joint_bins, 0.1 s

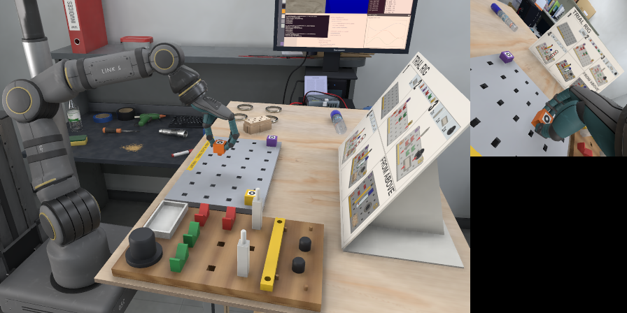R joints 27 -32 41 104 12 64 13, 364 162 86, 0 -1 -100, 100 1 0, 21, tips 13 22 104, 17 56 105, 3 56 105. Torso joints 509. Base. Camera 576 -590 438, -21 87 -44, 97 23 -1

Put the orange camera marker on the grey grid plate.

129 132 144 120 121 130 146 20 128 128 128 128 128 128 128 128 128 128 128 128 128
